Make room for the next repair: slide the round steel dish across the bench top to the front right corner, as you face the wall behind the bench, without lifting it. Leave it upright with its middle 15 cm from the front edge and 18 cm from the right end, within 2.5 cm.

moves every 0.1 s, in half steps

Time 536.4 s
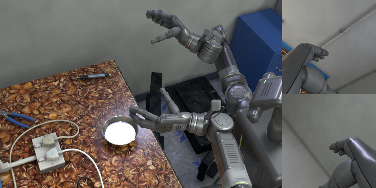C549 R519690494401502488488464592096t515488623i521606624m504606625r487607622l472604602e593738539 L514695413436496577577498564096t515512623i521394624m504394625r487393622l472396602e573697317

R501498496 L502498498
R499500496
R487508492501498496500
R466524485503496492500
R439546475504494484500
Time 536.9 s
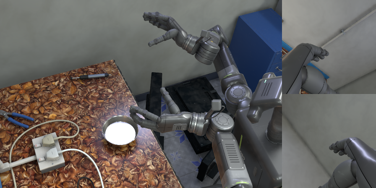C549 R515693492401506487486463592096t515488623i521606624m504606625r487607622l472604602e592738538 L514695413436496577577498564096t515512623i521394624m504394625r487393622l472396602e573697317

R416574465505492479500
R404600455506490473500
R397628448509490469500
R400652440509488467500e425560474
R410672438507488465500e431578473
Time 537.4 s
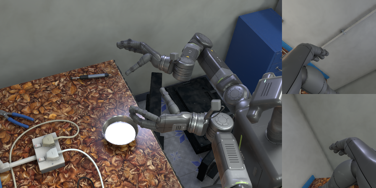C549 R495718482406526481471463588096t515488623i521606624m504606625r487607622l472604602e575746534 L514695413436496577577498564096t515512623i521394624m504394625r487393622l472396602e573697317

R429686437507488465500e444586469
R449686440507490465500e456588467
R468676443505490466500e471586467
R486658449505492470500e484582471
R498630457504494476500e492568474
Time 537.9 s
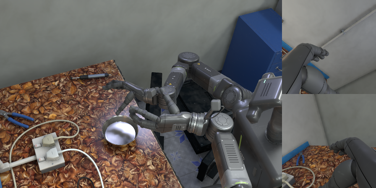C549 R483764467419554475454469583096t515488623i521606624m504606625r487607622l472604602e566767527 L514695413436496577577498564096t515512623i521394624m504394625r487393622l472396602e573697317

R505596468502496484500e499550482
R507558481502498490500e502530490
R505524491e503514496
R503504496500498498500
hold
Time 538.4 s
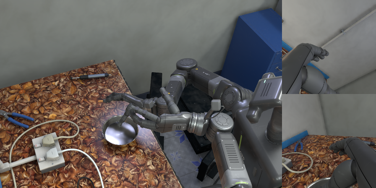C549 R484775464423559474450471582096t515488623i521606624m504606625r487607622l472604602e566774524 L514695413436496577577498564096t515512623i521394624m504394625r487393622l472396602e573697317

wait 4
R505494497
hold
R505494497
hold
hold
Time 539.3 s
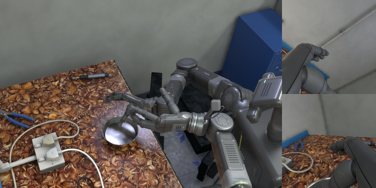C549 R484775464423559474450471582096t515488623i521606624m504606625r487607622l472604602e566774524 L514695413436496577577498564096t515512623i521394624m504394625r487393622l472396602e573697317

R502504500
R504514503
R503530507
R504544511
R501552518
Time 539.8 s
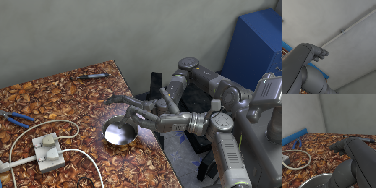C549 R484780465423559474450471582096t515488623i521606624m504606625r487607622l472604602e568774526 L514695413436496577577498564096t515512623i521394624m504394625r487393622l472396602e573697317

R498550526500502500500
R490536537
R485520542
R483506544
R484500540
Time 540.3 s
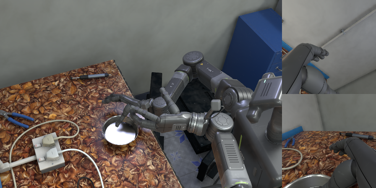C549 R481788474423559474450471582096t515488623i521606624m504606625r487607622l472604602e574769530 L514695413436496577577498564096t515512623i521394624m504394625r487393622l472396602e573697317

R484496538
R484494538
R481496546502504500500
R477494555
R471494572502506502500 L502498498
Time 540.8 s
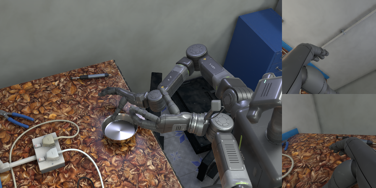C549 R477788483423559476451471582096t516484622i521606624m504606625r487607622l472604602e577761533 L514695413436496577577498564096t515512623i521394624m504394625r487393622l472396602e573697317

R467494584502506502500t499505502
R462494591504508503500t498506502
R461494593504508503500t498507502 L502498498
R461492593504508503500t497507502
R462494591504508503500t497508502
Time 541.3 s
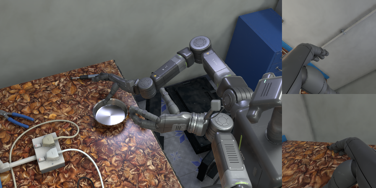C549 R466787506421558481457469584096t516486622i521606624m504606625r487607622l472604602e579752535 L514695413436496577577498564096t515512623i521394624m504394625r487393622l472396602e573697317

R462494591504508503500
R462494591504508503500t498507502
R464494590502508502500
R465494586502508502500
R468494578504508503500t498507502e489522494
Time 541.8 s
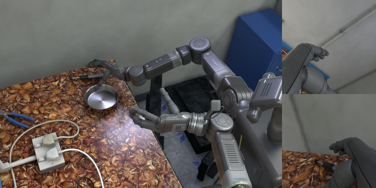C549 R457786527419557486462467586096t515487623i521606624m504606625r487607622l472604602e579753535 L514695413436496577577498564096t515512623i521394624m504394625r487393622l472396602e573697317

R472494566504506503500
R478494553
R484496540502504502500
R490496527
R493496517
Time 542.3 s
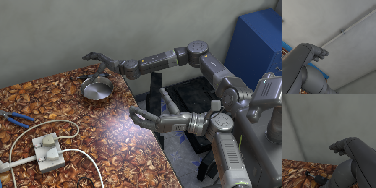C549 R452786537418556489465466587096t514488623i521606624m504606625r487607622l472604602e577757534 L514696413436496577577498564096t515512623i521394624m504394625r487393622l472396602e573697317

Rt499506502
Rt500506502
R502496500
hold
hold
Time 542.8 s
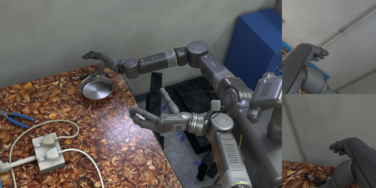C549 R452786538418556490465465587096t515490624i521606624m504606625r487607622l472604602e576757534 L514695413436496577577498564096t515512623i521394624m504394625r487393622l472396602e573697317

hold
Rt499503501
hold
Rt500501500
R503494496t500499500
R503488494
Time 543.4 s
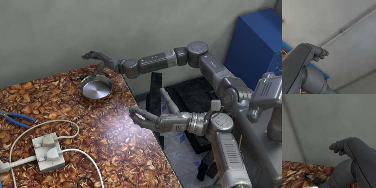C549 R452786538418556490465465587096t515491624i521606624m504606625r487607622l472604602e576757534 L514695413436496577577498564096t515512623i521394624m504394625r487393622l472396602e573697316

R505478493t500497499
R510462487
R515444482t501497499
R524432475
R533424473
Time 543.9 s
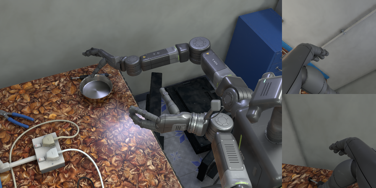C549 R454777535418556490466465587096t515488623i521606624m504606625r487607622l472604602e578751535 L514695413436496577577498564096t515512623i521394624m504394625r487393622l472396602e573697316

R543422468
R554424464
R565430459
R571438456
R569450460
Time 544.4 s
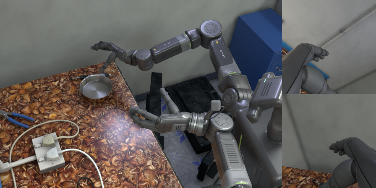C549 R466761527418556490466465587096t516488623i521606624m504606625r487607622l472604602e587728536 L514695413436496577577498564096t515512623i521394624m504394625r487393622l472396602e573697316

R560464467
R544478476
R529486484
R515490492
hold
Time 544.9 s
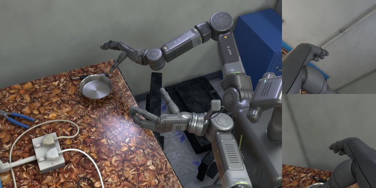C549 R476756522418556490466465587096t516488623i521606624m504606625r487607622l472604602e594718534 L514695413436496577577498564096t515512623i521394624m504394625r487393622l472396602e573697317

hold
hold
hold
hold
hold
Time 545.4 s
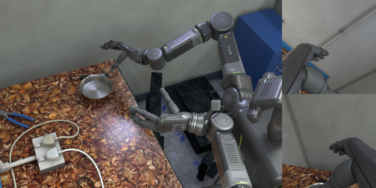C549 R476756522418556490465465587096t516488623i521606624m504606625r487607622l472604602e594718534 L514695413436496577577498564096t515512623i521394624m504394625r487393622l472396602e573697317

hold
hold
hold
hold
hold
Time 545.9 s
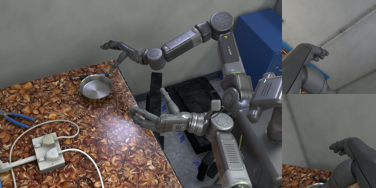C549 R476756522418556490465465587096t516488623i521606624m504606625r487607622l472604602e594718534 L514695413436496577577498564096t515512623i521394624m504394625r487393622l472396602e573697316

done
